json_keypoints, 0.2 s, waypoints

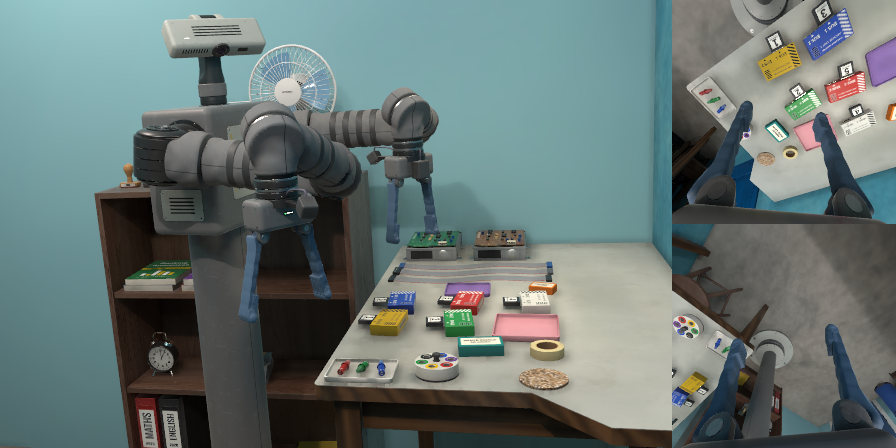R 446 -522 219, 0 0 -100, -45 -89 0, 124. L 490 -25 219, 1 -2 -100, 49 87 -1, 96. Camera 952 -1456 544, -40 90 -19, 92 39 -7
{"right": {"points": [446.4, -521.7, 339.3, 478.5, -457.4, 219.3, 414.1, -586.1, 219.4]}, "left": {"points": [488.2, -22.9, 338.5, 518.1, 25.7, 218.0, 461.1, -75.4, 219.0]}}

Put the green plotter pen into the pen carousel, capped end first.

{"right": {"points": [446.2, -597.8, 339.3, 478.5, -533.5, 219.3, 414.0, -662.2, 219.4]}, "left": {"points": [466.1, -95.1, 307.6, 503.7, -78.4, 186.4, 438.7, -139.2, 190.6]}}
